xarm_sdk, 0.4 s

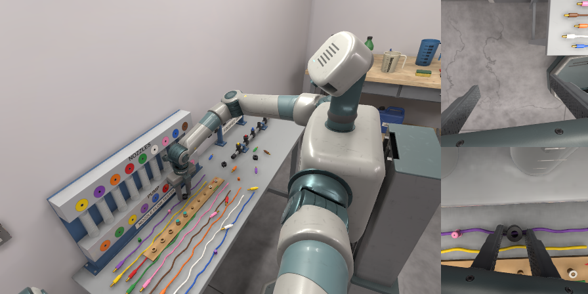R 645 -70 19, 13 -5 -99, -32 -95 1, 41. L 397 602 261, 0 0 -100, 0 -100 0, 128. Base. Camera 76 613 876, 38 -73 -57, -91 -40 -9
right.set_servo_cartesian([645.0, -70.3, 19.0, 179.6, -7.8, -18.6])
right.set_gripper_position(271)
left.set_servo_cartesian([397.1, 602.4, 260.6, 179.9, 0.1, 0.1])
left.set_gripper_position(850)
base.move(0.0, 0.0, 0.0)

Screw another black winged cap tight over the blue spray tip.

right.set_servo_cartesian([631.4, -101.1, 65.1, 179.7, -7.9, -18.1])
right.set_gripper_position(204)
left.set_servo_cartesian([397.1, 602.4, 260.5, 180.0, 0.1, 0.1])
base.move(-0.1, -0.1, 0.0)
